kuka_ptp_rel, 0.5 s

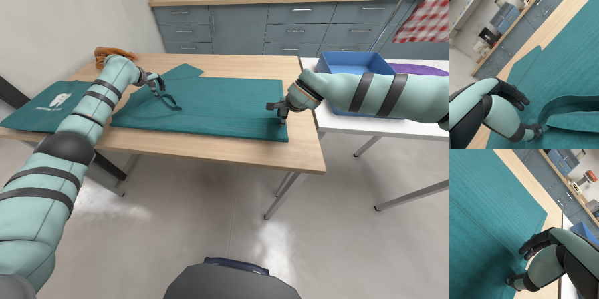R joints 108 51 -90 91 -139 73 -125, 662 -101 25, 0 0 -100, 100 0 0, 36, tips 13 15 105, 18 63 105, 3 64 105. L joints 74 52 -24 50 72 -65 21, 777 403 29, 16 0 -99, -99 0 -16, 36, tips 13 -15 104, 18 -63 105, 3 -63 105. Torso joints 116. Base. Head 9 36. Camera 239 15 405, 57 13 -81, 16 -99 -5

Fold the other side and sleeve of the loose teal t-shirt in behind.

R: PTP_REL {A1 -0.28, A2 -3.68, A3 0.75, A4 -10.00, A5 3.91, A6 -2.87, A7 -5.78}
R: GRIP(35.6)
L: PTP_REL {A1 -1.15, A2 -2.08, A3 0.73, A4 -1.65, A5 -6.83, A6 15.40, A7 -4.92}
L: GRIP(35.4)
